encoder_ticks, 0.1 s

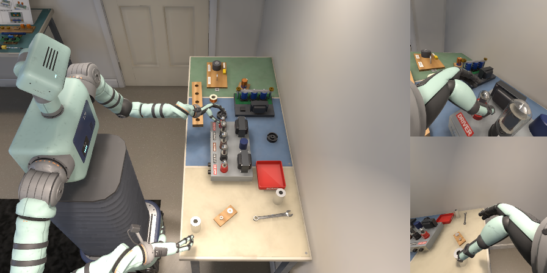R joints -12 61 12 127 83 -47 74, 409 -309 268, 28 77 -57, 94 -34 0, 81, tips 13 -10 103, 18 89 104, 3 90 105. L joints 12 18 -5 95 -6 -52 127, 576 317 127, 81 -32 -49, -38 -93 -1, 56, tips 13 -5 105, 18 -73 106, 3 -74 106. Torso joints 327. Base. Camera 498 -658 1262, 0 60 -80, 100 0 0
1915,2746,2181,3488,2990,1514,2890,81,13,-10,103,18,89,104,3,90,105,2188,2256,1990,3127,1975,1457,3492,56,13,-5,105,18,-73,106,3,-74,106,327,0,0,2048

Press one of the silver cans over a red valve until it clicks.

1915,2746,2181,3488,2990,1514,2890,81,13,-10,103,18,89,104,3,90,105,2184,2264,2005,3190,2032,1398,3466,56,12,-4,105,18,-74,106,3,-74,106,327,0,0,2048
